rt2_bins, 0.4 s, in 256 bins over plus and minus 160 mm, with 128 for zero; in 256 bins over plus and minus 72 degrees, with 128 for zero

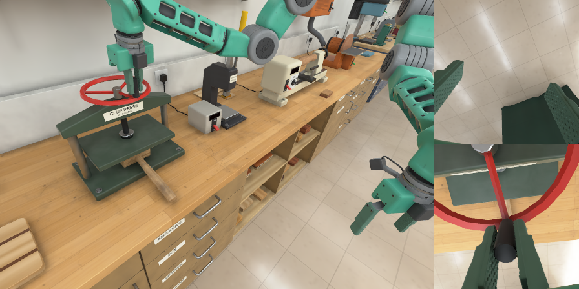R 73 -616 1202, -8 -9 -99, -73 68 0, 19. L 476 -25 1070, 0 0 -100, 0 100 0, 104. Base. Camera 711 -456 1499, -78 13 -61, 11 99 7

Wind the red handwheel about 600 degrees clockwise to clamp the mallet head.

0 147 71 127 130 126 57 255 128 128 128 128 128 128 0 128 128 128
